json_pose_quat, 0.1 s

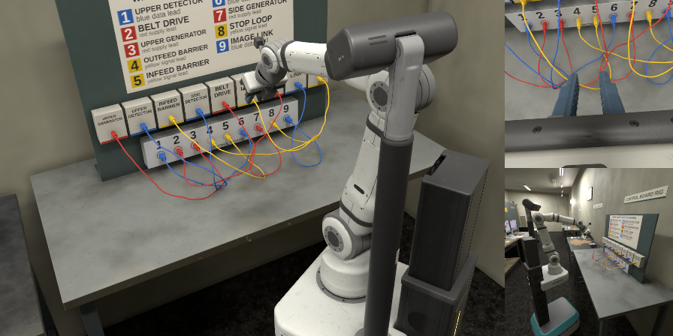R 449 -161 331, 59 -30 -75, -46 -89 -1, 24. Base. Camera -336 871 936, 52 -66 -54, -81 -59 -6
{"arm": {"position": [0.449, -0.161, 0.331], "rotation": [0.080, 0.908, -0.220, 0.347], "gripper": 0.024}, "base": [0.000, 0.000, 0.000]}

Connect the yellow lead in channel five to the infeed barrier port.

{"arm": {"position": [0.446, -0.163, 0.332], "rotation": [0.081, 0.908, -0.220, 0.348]}}
